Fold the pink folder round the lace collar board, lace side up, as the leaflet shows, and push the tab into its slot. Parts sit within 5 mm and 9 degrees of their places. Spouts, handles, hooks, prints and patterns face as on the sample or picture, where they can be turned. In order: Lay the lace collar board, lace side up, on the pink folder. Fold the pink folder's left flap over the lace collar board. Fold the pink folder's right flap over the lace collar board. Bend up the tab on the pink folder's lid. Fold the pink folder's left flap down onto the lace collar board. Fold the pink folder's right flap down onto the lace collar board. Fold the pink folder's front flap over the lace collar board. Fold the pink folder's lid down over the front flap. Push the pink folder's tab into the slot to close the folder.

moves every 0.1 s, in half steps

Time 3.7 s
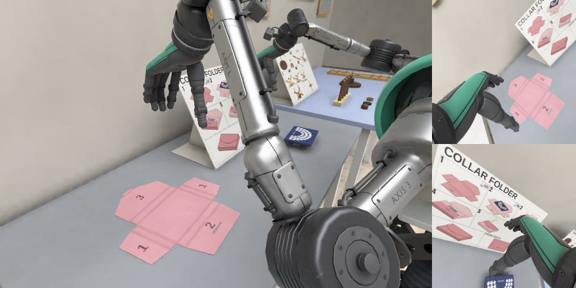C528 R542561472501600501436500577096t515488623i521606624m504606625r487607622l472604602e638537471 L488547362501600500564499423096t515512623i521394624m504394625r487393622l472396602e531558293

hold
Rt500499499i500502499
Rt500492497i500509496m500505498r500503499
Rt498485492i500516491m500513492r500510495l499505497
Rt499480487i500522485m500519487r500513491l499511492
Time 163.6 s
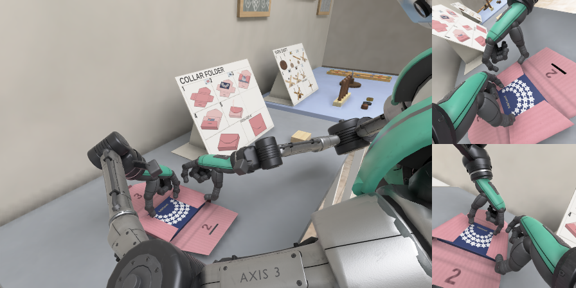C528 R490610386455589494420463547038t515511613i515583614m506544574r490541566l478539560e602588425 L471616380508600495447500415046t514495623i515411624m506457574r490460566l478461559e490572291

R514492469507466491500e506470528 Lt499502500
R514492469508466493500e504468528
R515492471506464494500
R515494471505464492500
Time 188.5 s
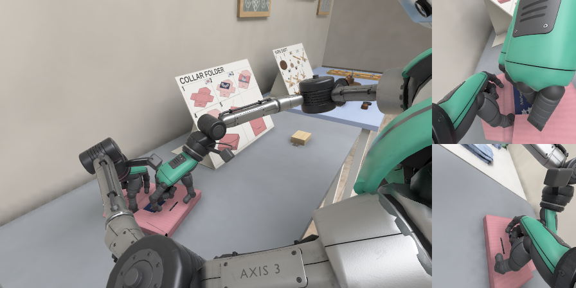C528 R476614376491599496415490448036t516512613i515583615m506544574r490541566l478539560e575557429 L454619387506600499494499400045t512494622i515411623m506457574r490460566l478461559e490571292

R497504527485534505500 Lt499501501i500499501
R499504526486534507500t498497501
R499504526486536507500 Lt499500501
R499504526486536507500 Lt500501500i500499500
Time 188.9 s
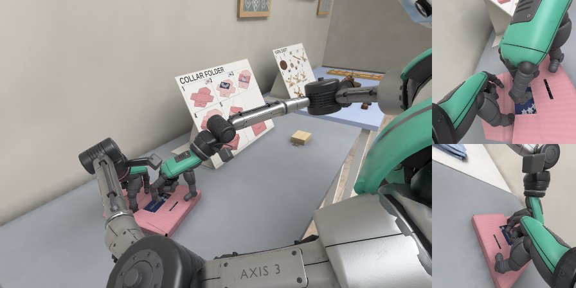C528 R476613381484598488406481473036t516512613i515583614m506544574r490541566l478539560e581560432 L454619387506600499494500400045t513494623i515411624m506457574r490460566l478461559e490571292

R501506527488536509500t498496501
R504506528489536510500
R503506526489536510500t497496501
R505506526489536510500t497496501
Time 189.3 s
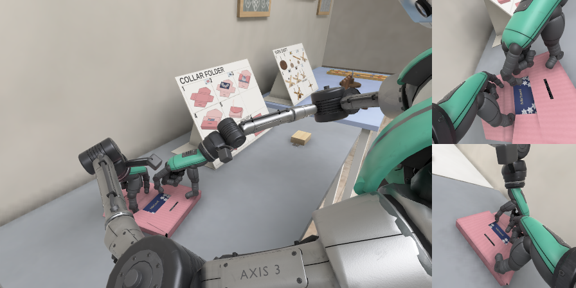C528 R476613386474595485403474500037t516512613i515583614m506544574r490541566l478539560e587566433 L454619387506600499494500400045t513494623i515411624m506457574r490460566l478461559e490571292

R505506526490536512500
R506506528492536513500t496496501 Lt500502501
R508508527492536513500t496496501
R509508524492538513500t496496501e522538486
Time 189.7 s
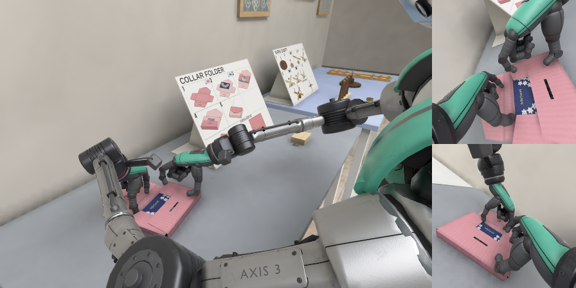C528 R477612391462591486410466526037t516511613i515583614m506544574r490541566l478539560e593575431 L454619387506600499494499400045t513494623i515411624m506457574r490460566l478461559e490571292

R508508523494538513500
R506508523495536510500 Lt500503500
R508508523495536508500t495496500
R509510524493536509500
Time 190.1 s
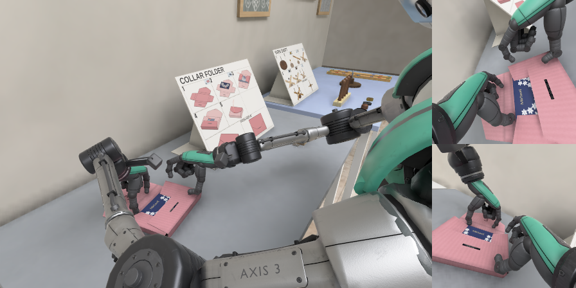C528 R479611395452588493423462551038t516510614i515583614m506544574r490541566l478539560e596582428 L454619387506600499494499400045t513494623i515410624m506457574r490460566l478461559e490571292

R507510521494532506500 Lt500504500
R504510516497520503500t494497500 Li500500499
R501510508
Rt494498500
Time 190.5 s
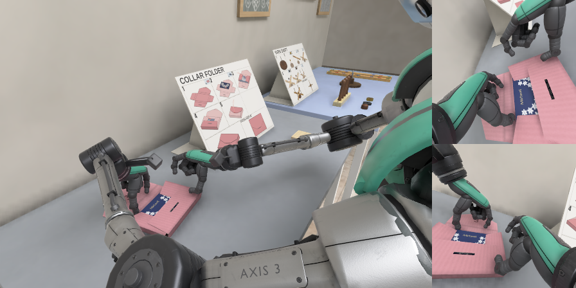C528 R480611398449586497433462563039t515509614i515583614m506544574r490541566l478539560e596585425 L454619387506600499494499400045t513494623i515411623m506457574r490460566l478461559e490571292

Lt500505500i500500501
Rt495499500 Li500500501
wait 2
R497510503t495499500 L495506498
R494510502 L493494498t500505500
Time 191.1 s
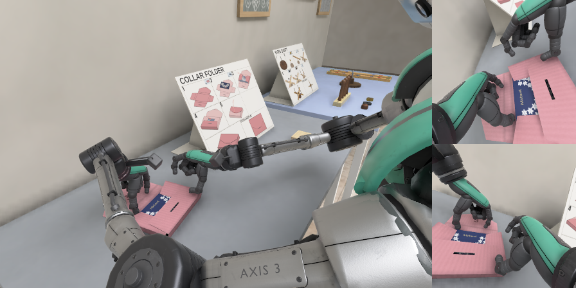C528 R480611397449586497433462563039t515510613i515583614m506544574r490541566l478539560e596585425 L454619387506600499494499400048t513496623i515410624m506457574r490460566l478461559e490571292

Rt495500500 L496492499i500501500
L498494501t502498500
Rt498499500 Lt502497500
Lt501497500
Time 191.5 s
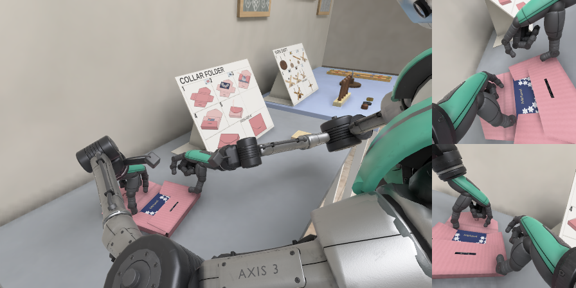C528 R479611397449586497432462563037t513511613i515583614m506544574r490541566l478539560e596585425 L453618386506600499494500400048t514497623i515411624m506457574r490460566l478461559e489571292

hold
Rt499498501
Rt499499501 L498502501
L499502503
L499502503
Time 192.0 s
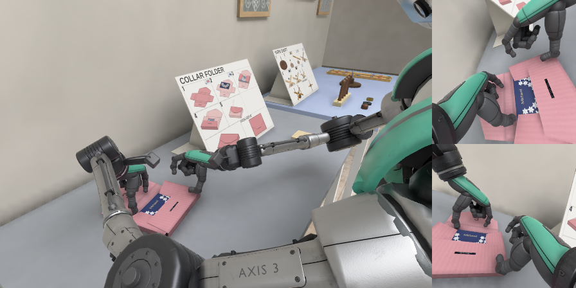C528 R479612397449586497432462563037t514511613i515583614m506544574r490541566l478539560e596585425 L453618387506600499494500400047t514496623i515411624m506457574r490460566l478461559e489571292

Rt499498500
hold
Rt500498500
Rt500498501 L495488504498496501500t501497496i500506491
L484466510495488504500t501492489i501511483
